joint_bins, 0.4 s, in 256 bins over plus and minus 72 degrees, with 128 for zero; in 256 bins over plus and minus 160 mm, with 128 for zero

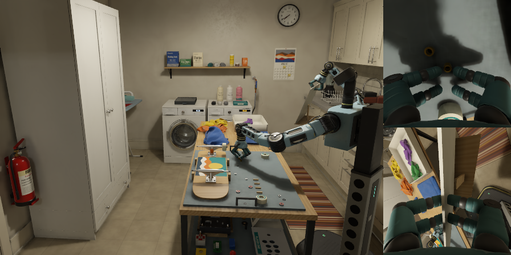R joints 118 67 -70 80 -85 111 -1, 483 -418 410, 42 13 -90, -86 -27 -44, 0, tips 19 -7 107, 19 6 108, -19 6 108, -19 -7 108. L joints 54 46 -45 70 61 -96 -153, 553 375 11, 0 0 -100, 97 25 1, 16, tips 19 16 110, 19 -16 109, -19 -16 109, -19 16 109. Torso joints 689. Base. Camera -633 1809 738, 74 -62 -26, -65 -76 -1

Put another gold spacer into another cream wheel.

128 128 128 128 128 128 128 0 128 128 128 128 128 128 128 128 128 128 128 128 128 128 128 128 128 128 128 15 128 124 128 128 132 128 128 132 128 128 124 128 128 128 128 128
